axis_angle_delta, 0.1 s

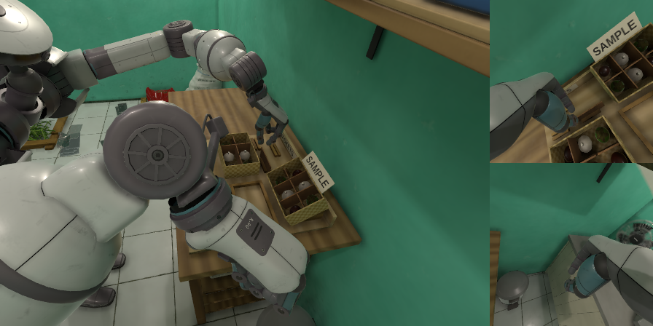R 755 -525 274, 0 0 -100, 86 -50 0, 4, tips 21 40 153, 24 76 154, 9 54 93. L 842 32 113, -18 1 -98, -97 -16 17, 0, tips 21 -44 153, 24 -73 155, 9 -55 93. Base. Camera 707 -678 649, 7 74 -67, 100 -5 6

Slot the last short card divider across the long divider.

right position: 0.0 0.0 0.0; thumb: 0.0 0.0 0.0; index: 0.0 0.0 0.0; middle: 0.0 0.0 0.0
left position: 0.3 -0.3 -0.1; rotation: 0.04 0.19 0.98 9.8; thumb: 0.0 0.0 0.0; index: 0.0 0.1 0.0; middle: 0.0 0.0 0.0
base: 0.0 0.0 0.0
